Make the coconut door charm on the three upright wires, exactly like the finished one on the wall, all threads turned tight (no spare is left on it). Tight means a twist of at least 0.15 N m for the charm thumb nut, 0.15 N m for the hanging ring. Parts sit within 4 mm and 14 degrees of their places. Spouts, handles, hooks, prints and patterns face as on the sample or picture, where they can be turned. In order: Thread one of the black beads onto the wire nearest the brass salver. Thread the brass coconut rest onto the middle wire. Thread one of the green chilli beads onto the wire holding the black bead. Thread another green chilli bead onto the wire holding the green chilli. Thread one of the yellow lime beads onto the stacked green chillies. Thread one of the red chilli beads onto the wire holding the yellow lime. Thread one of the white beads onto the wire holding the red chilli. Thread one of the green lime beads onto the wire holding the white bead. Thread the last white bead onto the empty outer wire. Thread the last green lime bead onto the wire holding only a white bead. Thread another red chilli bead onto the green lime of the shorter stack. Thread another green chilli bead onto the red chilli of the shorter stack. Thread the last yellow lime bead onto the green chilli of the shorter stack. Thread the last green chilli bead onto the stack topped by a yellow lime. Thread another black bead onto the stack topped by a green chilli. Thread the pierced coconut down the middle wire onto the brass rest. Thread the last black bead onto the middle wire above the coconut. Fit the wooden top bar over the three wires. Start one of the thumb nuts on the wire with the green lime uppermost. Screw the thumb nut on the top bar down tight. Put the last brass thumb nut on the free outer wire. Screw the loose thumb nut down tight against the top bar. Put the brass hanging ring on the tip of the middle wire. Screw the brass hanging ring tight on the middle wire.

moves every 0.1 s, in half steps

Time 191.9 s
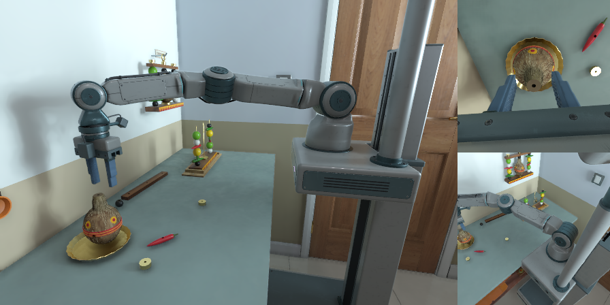C517 R419568399501600502595499469049e494503443

R489508472
R495502491
R498500501498500501500
hold
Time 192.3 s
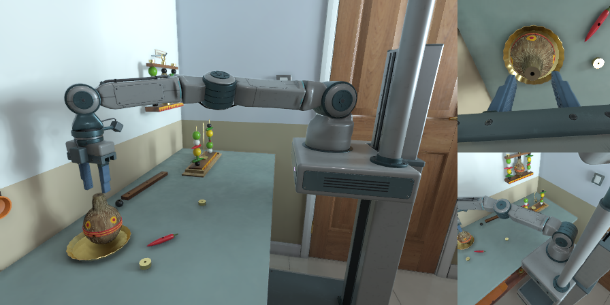C517 R418569395500600500595500469049e495506436

R501504502
R498520501500504500500
R497538503500508500500
R496546501
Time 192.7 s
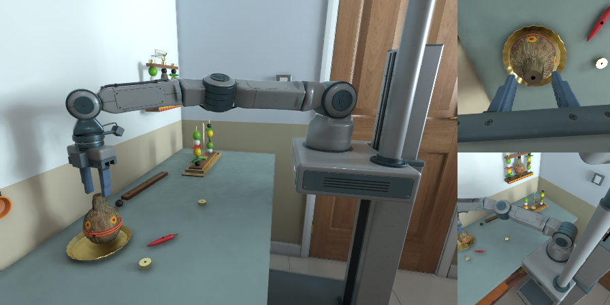C517 R417573395500600500594499467049e495508436

R498540501
R500526500
hold
hold
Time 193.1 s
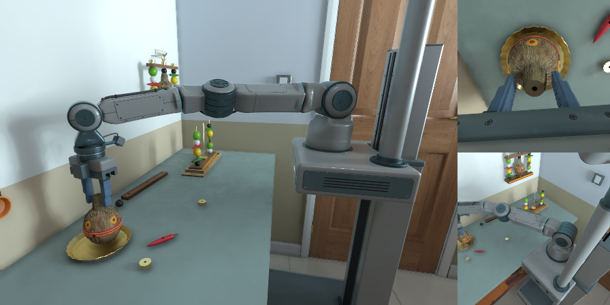C517 R417579395500600500594500466049e495512435

hold
R500498500500500500460
R500498500500500500460
R500500500500500500460
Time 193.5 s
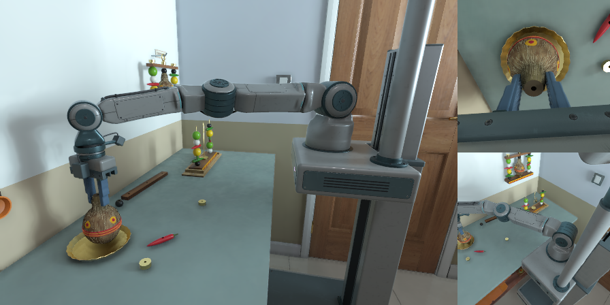C517 R417579395500600500594500466033e495512435

R500500500500500500490
R500500500500500500490
R502500499500500500490
hold
hold
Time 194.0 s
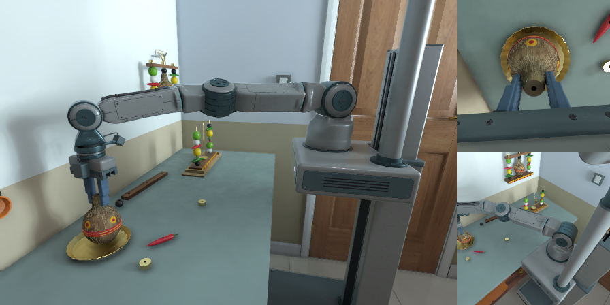C517 R417579395500600500594500466033e495511436

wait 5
R502502499
hold
hold
R502486499
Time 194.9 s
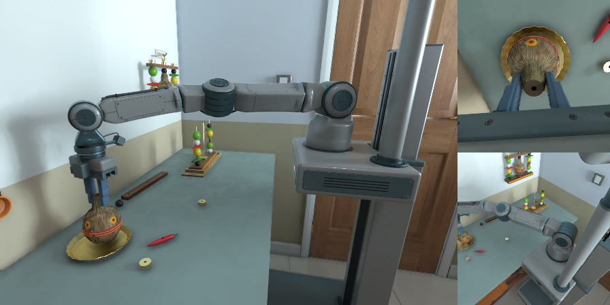C517 R417579395500600500594500466033e495511436

R503466503500502500500
R505440517500504500500
R508426535500508500500e495450560
R515426558500516500500
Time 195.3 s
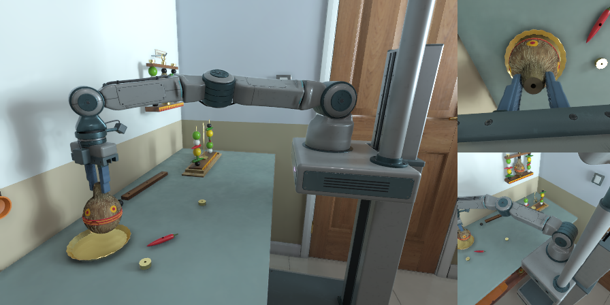C517 R418569398500600500593500463031e494504443

R524432580500522500490
R530436593500524500473
R528438594499524498500
R521454569499518498500e517464572
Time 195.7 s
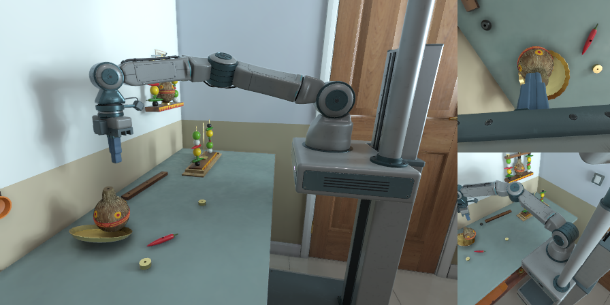C517 R424554417499600500585501448000e497489466

R510480533e508488535
hold
R499502498
R500498500500500500500
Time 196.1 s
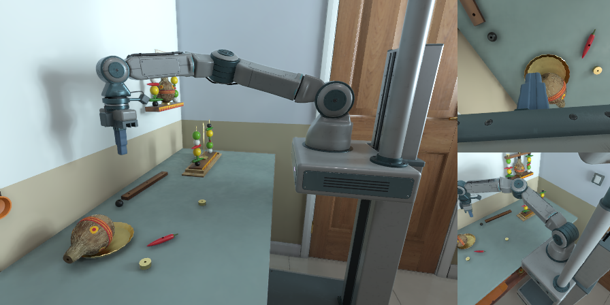C517 R425552421500600500584500445000e498488471

R501498502
hold
hold
hold
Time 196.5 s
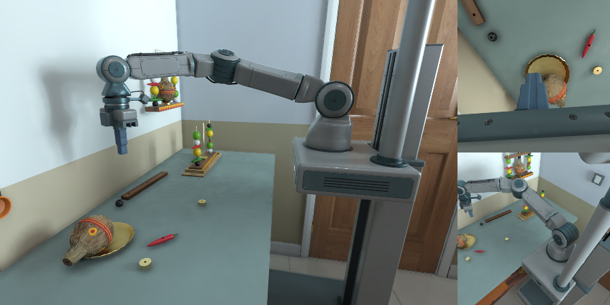C517 R425552421500600500584500445000e498487471

R500504494499512502540
R498510486497526503540
R498516480495538506540
R497520476493546506540
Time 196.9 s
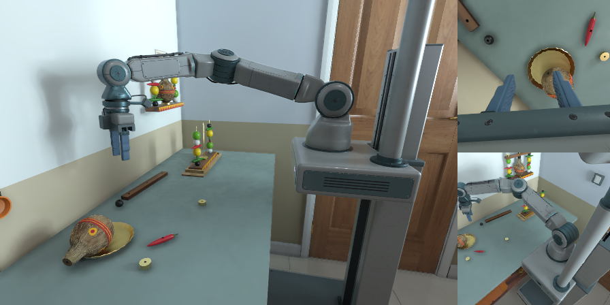C517 R425554418496600498570501429065e498487470

R496522472492554509540e498504499
R497522470492558509530
R497524468492560509500
R497524468492562509500
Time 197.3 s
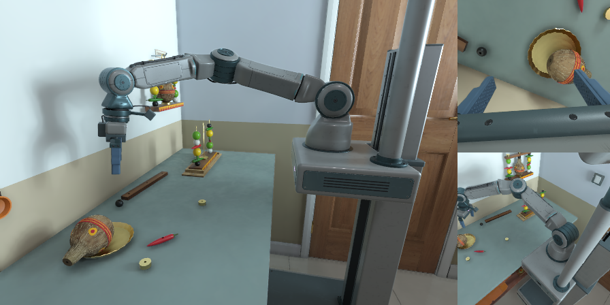C517 R424559411489599496534500406110e498487469

R495524468492562509500e497500484
R495524470492560509500
R497526468492560509500
R497524468492562509500
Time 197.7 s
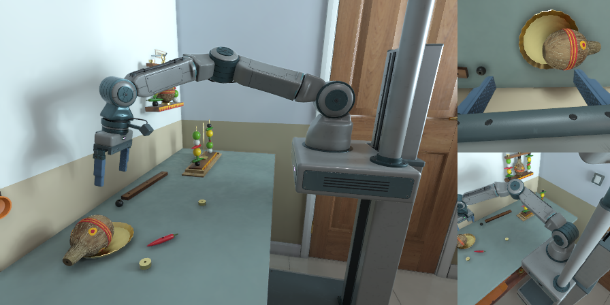C517 R423565404481598497489495401110e497486465

R497524468492562509500e497502470
R496524472492560509500
R495524470490560509500
R497522470492562509500
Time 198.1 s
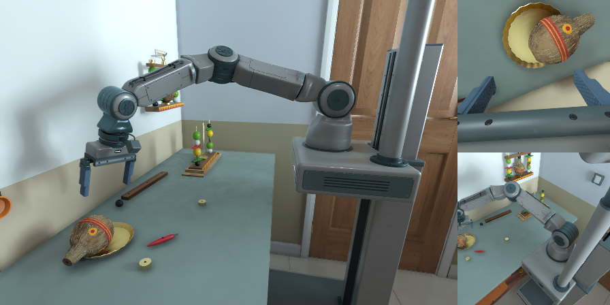C517 R422570398474597502447487416110e497487457

R497524470492562509500
R497526470492562509500e498516452
R495524470492560509500
R497524470492560509500
